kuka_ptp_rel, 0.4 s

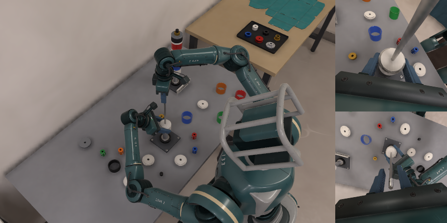R joints 122 13 -94 72 -62 103 -150, 470 -38 328, 0 0 -100, -50 86 0, 30. L joints 63 13 -51 72 -81 93 -67, 468 -40 119, -38 -65 -66, -87 50 0, 55. Torso joints 265. Base. Camera -38 552 1239, 39 -47 -79, -77 -64 0

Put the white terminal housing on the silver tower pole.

R: PTP_REL {A1 -0.06, A2 0.07, A3 -0.10, A4 0.23, A5 -0.03, A6 -0.20, A7 0.07}
R: GRIP(0.5)
L: PTP_REL {A1 -0.04, A2 0.04, A3 0.02, A4 0.08, A5 0.09, A6 0.07, A7 0.00}
L: GRIP(67.1)
